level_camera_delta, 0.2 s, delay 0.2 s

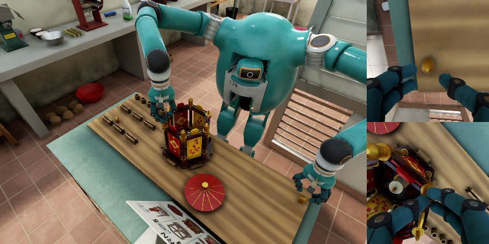R -85 531 566, -1 100 0, -100 -1 -10, 0, tips 0 -7 144, 12 7 146, -12 10 148. L 426 698 341, 5 100 -3, -68 6 73, 29, tips 0 24 145, 12 -22 147, -12 -22 147. Base. Camera 776, -2 70 71, 100 2 0

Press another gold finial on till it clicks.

R497488502501500500501t500503499i500497499m500492497 L498513497500500500501t500500500i500500500m500500500 B500500500
